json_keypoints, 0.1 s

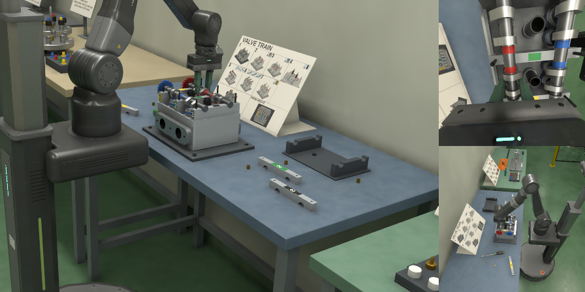R 458 27 152, -3 0 -100, -100 2 3, 30. Base. Camera -646 -1530 695, 57 74 -36, 81 -59 5
{"arm": {"points": [461.6, 26.4, 272.1, 482.9, 26.1, 151.5, 433.4, 27.2, 152.9]}, "base": [0.0, 0.0, 0.000]}

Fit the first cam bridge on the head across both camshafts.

{"arm": {"points": [461.2, 27.2, 297.2, 482.5, 26.9, 176.6, 433.0, 28.0, 178.0]}, "base": [0.1, 0.2, 0.000]}
